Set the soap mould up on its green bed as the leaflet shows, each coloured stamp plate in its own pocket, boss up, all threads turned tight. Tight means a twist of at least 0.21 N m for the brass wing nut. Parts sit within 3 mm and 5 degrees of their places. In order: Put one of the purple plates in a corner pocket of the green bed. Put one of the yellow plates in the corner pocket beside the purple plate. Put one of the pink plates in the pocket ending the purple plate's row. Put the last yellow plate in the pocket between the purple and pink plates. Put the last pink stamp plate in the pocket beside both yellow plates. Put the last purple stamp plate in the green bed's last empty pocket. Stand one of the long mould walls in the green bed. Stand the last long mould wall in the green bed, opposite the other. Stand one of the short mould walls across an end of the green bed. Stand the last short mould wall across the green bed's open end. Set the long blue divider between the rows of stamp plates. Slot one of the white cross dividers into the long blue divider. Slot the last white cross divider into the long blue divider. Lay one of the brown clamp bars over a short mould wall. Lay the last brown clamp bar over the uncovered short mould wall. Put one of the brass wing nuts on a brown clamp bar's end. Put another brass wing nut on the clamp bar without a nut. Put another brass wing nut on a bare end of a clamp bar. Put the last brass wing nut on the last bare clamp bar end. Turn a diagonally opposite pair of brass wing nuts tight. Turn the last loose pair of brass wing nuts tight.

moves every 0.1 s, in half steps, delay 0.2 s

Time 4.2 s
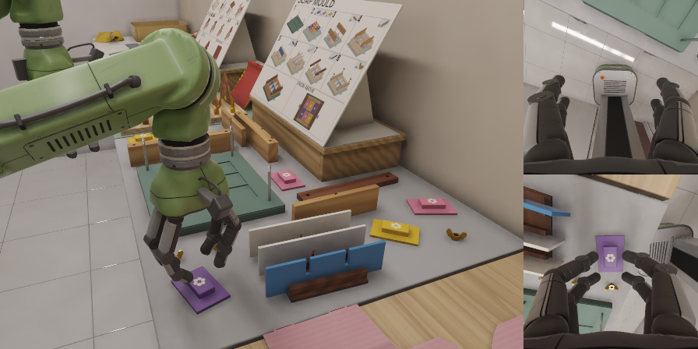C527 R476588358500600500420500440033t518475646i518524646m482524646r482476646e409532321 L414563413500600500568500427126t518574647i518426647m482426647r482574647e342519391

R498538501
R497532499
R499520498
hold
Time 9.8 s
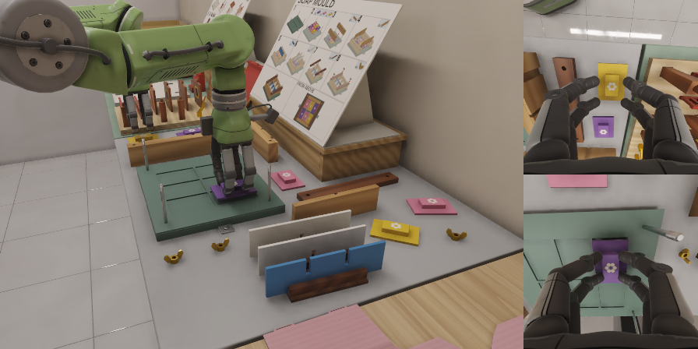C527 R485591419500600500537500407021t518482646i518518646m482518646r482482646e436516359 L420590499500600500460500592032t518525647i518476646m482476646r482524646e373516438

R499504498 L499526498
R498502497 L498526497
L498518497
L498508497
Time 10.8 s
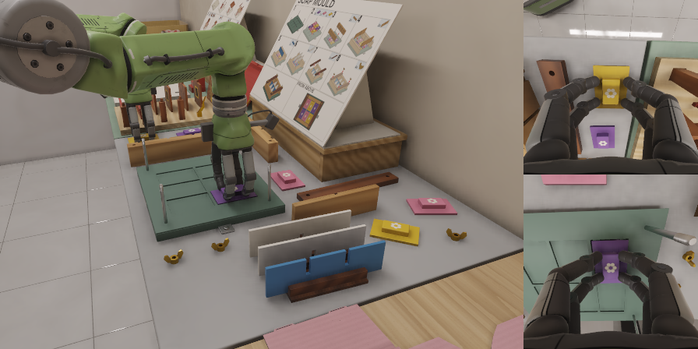C527 R485593419500600500537500407020t518482646i518518646m482518646r482482646e436517360 L420597499500600500462500593032t518525647i518476646m482476646r482524646e374514440

Rt500510497i500486495m500486495r500515495 L498500497t500498500i500501500m500501500r500499500
R499502498t500504499i500494498m500494498r500506498 Lt500495500i500505500m500505500r500495500
Rt500499500i500501500m500501500r500499500
Rt500499500 Lt500495500i500505500m500505500r500495500
R498500497t500498500i500502500m500502500r500498500 Lt500495500i500505500m500505500r500495500
R498496497t500498500i500502500m500502500r500498500 Lt500501500i500501500m500502500r500499500
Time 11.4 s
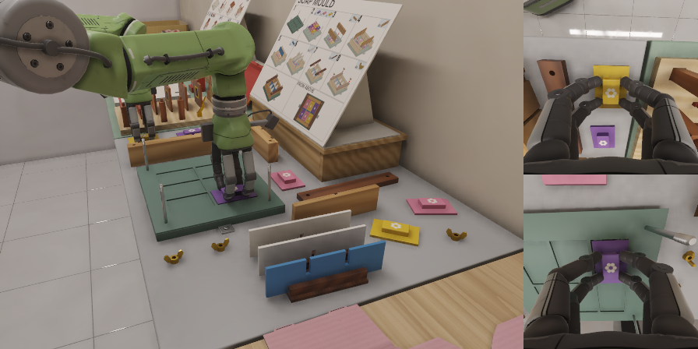C527 R485593419500600500537500407023t518480646i518520646m482520646r482481646e436517360 L420597499500600500462500593025t518521647i518480647m482480647r482521647e374514440

R499488498t500495500i500505500m500505500r500495500 Lt500495498i500507497m500507497r500493497
R501476497500502500500t500490500i500510500m500510500r500489500 Lt500490496i500514495m500514495r500486495
R506456494500512500500t500491500i500510500m500510500 Lt500486495i500519493m500519493r500481493
R515436487500524500500t500494500 L497498495i500518493m500518493
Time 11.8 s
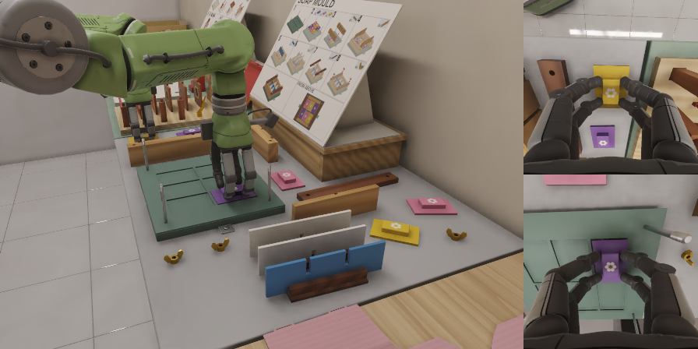C527 R485592419500600500537500407028t518478646i518522646m482522646r482478646e436517359 L420597499500600500462500593023t518520647i518481647m482481647r482520647e374514440

R531418478500546500500 L497488495
R542414469498568501500 L499474494
R555426459498588501500 L506454490
R561444454498600501500 L514438480
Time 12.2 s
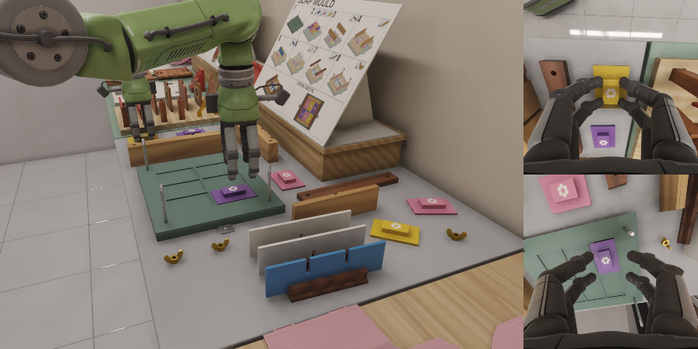C527 R490578416500600501512501401047t518468646i518532646m482532646r482468646e437514358 L420595499500600500462500592020t518518646i518482646m482482646r482519646e374515440

R565466452500604500500 L530436464
R567484453500604500500 L547446446
R566496451498604501500 L562464423
R564496455500602500500 L570482409
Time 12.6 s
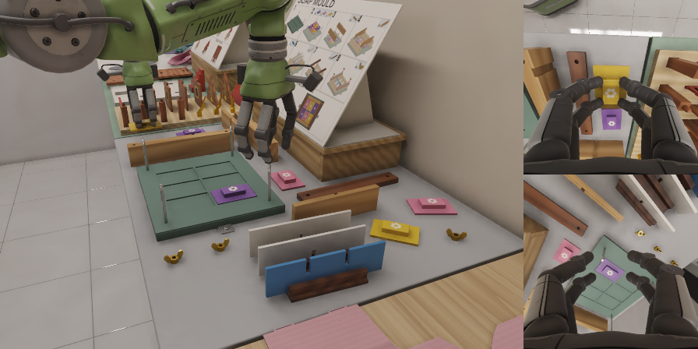C527 R503568407500600500443500418047t518468646i518532646m482532646r482468646e444510355 L425584494501600500462500592020t518518646i518482646m482482646r482519646e374516436

R557498458499592498500 L570494400
R548498463499578498500 L566496398500502500500
R531498473499556498500 L560498395
R516496484500534500500 L557498394
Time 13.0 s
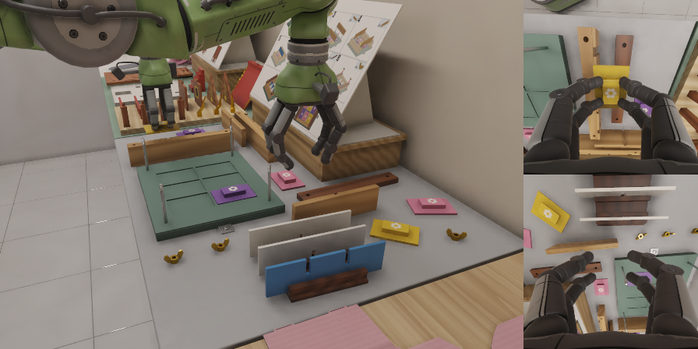C527 R517568398500600500403499475047t518468646i518532646m482532646r482468646e453508354 L441580475500600500462500593020t518518646i518482646m482482646r482519646e379518427

R507496492500516500500 L551498391
L545500389
L540498388
L536498385
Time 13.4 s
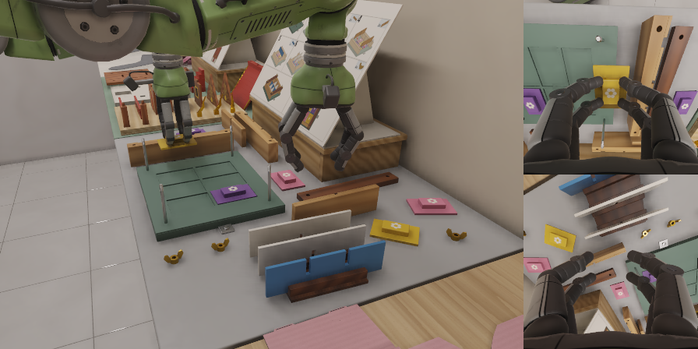C527 R521568395499600500400499498047t518468646i518532646m482532646r482468646e456507353 L453581453500600501463499593020t518518646i518482646m482482646r482519646e384519417

L530498382
L524500385497502499500
R496498500 L518504398
L512510415
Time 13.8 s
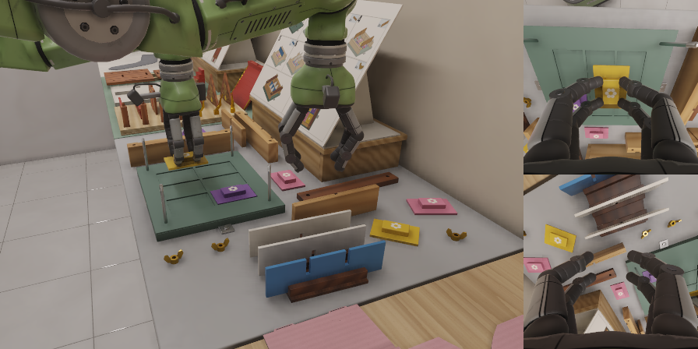C527 R521568395499600500400499497047t518468646i518532646m482532646r482468646e456507353 L462581428500600501463499593020t518518646i518482646m482482646r482519646e387521406

L505526440
L501538465
L498538485
L498526497
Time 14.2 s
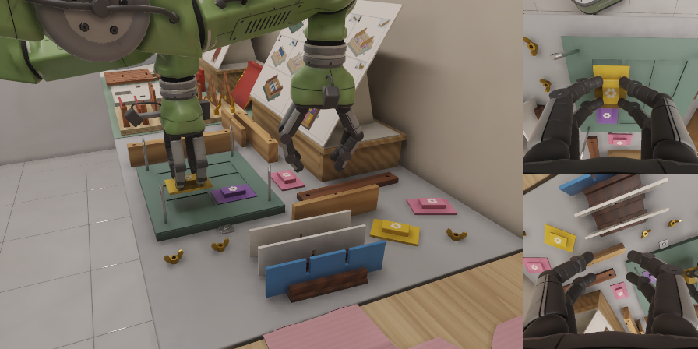C527 R521568395499600500400499497047t518468646i518532646m482532646r482468646e456507353 L465585412499600500463500593020t518518646i518482646m482482646r482518646e388522398

L497512499
hold
hold
hold
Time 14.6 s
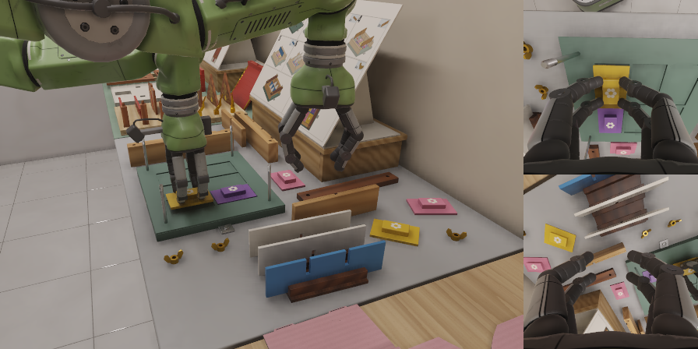C527 R521568395499600500400499497047t518468646i518532646m482532646r482468646e456507353 L465590411500600500463500593020t518518646i518482646m482482646r482518646e389523398

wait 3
R496496500 L497498502
R495496503 L496498505
hold
R496498500
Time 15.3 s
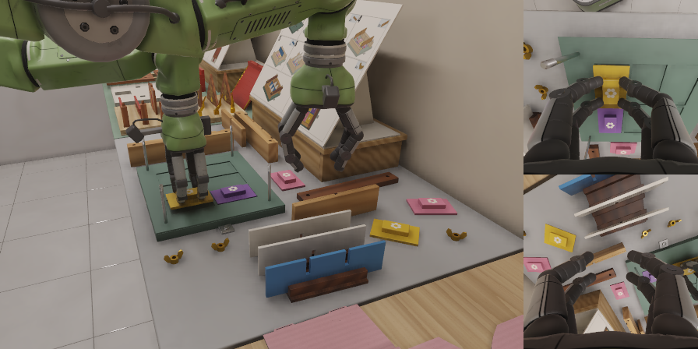C527 R521568395499600500400499497047t518468646i518532646m482532646r482468646e456507353 L465590411500600500464500593020t518518646i518482646m482482646r482518646e388523398

hold
hold
L498502501
L498508501499498498500
L498510501
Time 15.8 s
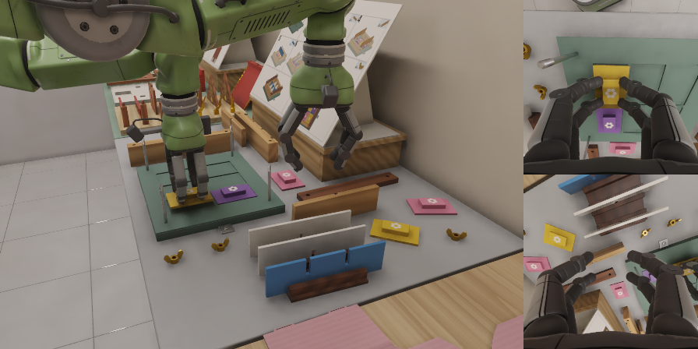C527 R521568396499600500400499497047t518468646i518532646m482532646r482468646e456507353 L465590411500600500464500593020t518518646i518482646m482482646r482518646e388523398

L497512499
L497508499
L496506500
hold
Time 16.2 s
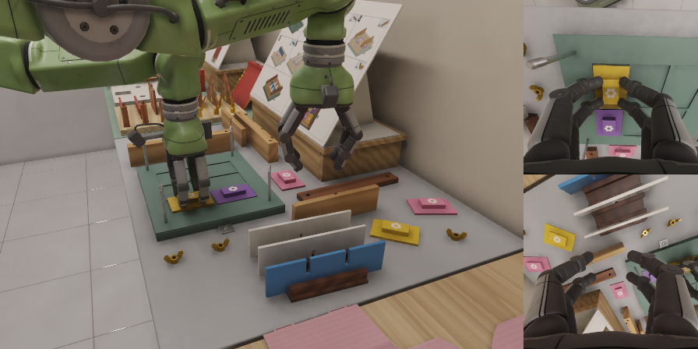C527 R521568396499600500400499497047t518468646i518532646m482532646r482468646e456507353 L465592412500600499463501593020t518518646i518482646m482482646r482518646e389524398

hold
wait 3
R490488494501510497500t500505500i500496500m500496500r500504500 L496502500t500494498i500509497m500509497r500491497
R481478488501524497500 Lt500501500i500501500m500501500r500499500
R467472478500548500500t500505500i500496500m500496500r500504500 Li500499500m500499500r500501500
